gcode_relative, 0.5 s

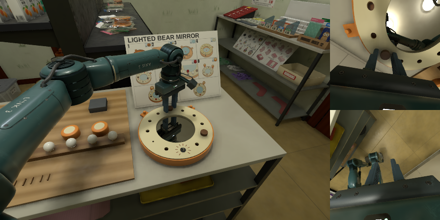R 316 -316 157, 0 0 -100, -6 -100 0, 30. L 599 156 51, 1 0 -100, -86 51 0, 34. Base. Head 17 39. Camera 111 25 446, 74 23 -63, 30 -96 0

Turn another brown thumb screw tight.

T2 G91 G1 X0.0 Y0.4 Z0.0 A0.0 B0.0 C11.9 S18.9
